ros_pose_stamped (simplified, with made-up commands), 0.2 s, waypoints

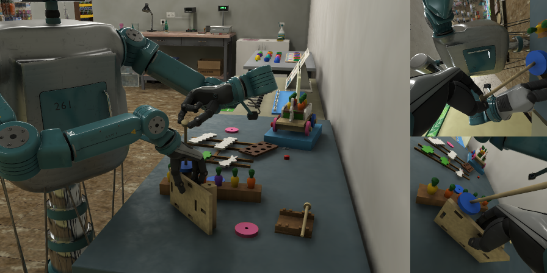R 427 117 947, 3 0 -100, 22 98 1, 19, tips 15 29 125, 24 63 125, 7 63 125. L 416 124 1119, 3 -86 -51, 96 17 -23, 7, tips 15 -30 124, 16 -59 125, 6 -44 63. Base. Camera 1097 -558 1403, -64 70 -32, 74 67 0
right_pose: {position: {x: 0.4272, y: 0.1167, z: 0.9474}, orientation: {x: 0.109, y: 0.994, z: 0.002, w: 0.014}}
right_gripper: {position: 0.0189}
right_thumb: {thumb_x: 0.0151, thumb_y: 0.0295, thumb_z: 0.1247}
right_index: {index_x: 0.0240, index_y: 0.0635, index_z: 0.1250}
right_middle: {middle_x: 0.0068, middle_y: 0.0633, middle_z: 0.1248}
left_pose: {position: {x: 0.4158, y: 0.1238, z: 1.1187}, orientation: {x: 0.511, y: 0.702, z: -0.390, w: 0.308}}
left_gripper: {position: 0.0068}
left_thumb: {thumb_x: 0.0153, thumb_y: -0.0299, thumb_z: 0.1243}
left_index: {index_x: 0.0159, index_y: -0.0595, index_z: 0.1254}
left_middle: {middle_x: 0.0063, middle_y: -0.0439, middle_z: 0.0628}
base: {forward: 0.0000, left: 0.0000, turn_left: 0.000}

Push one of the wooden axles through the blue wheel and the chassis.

right_pose: {position: {x: 0.4269, y: 0.1172, z: 0.9478}, orientation: {x: 0.109, y: 0.994, z: 0.001, w: 0.014}}
right_gripper: {position: 0.0187}
right_thumb: {thumb_x: 0.0153, thumb_y: 0.0302, thumb_z: 0.1238}
right_index: {index_x: 0.0240, index_y: 0.0631, index_z: 0.1250}
left_pose: {position: {x: 0.3797, y: 0.1589, z: 1.1281}, orientation: {x: 0.512, y: 0.608, z: -0.408, w: 0.449}}
left_gripper: {position: 0.0000}
left_thumb: {thumb_x: 0.0162, thumb_y: -0.0423, thumb_z: 0.1210}
left_index: {index_x: 0.0176, index_y: -0.0484, index_z: 0.1216}
left_middle: {middle_x: 0.0063, middle_y: -0.0439, middle_z: 0.0627}
base: {forward: 0.0000, left: -0.0004, turn_left: -0.001}
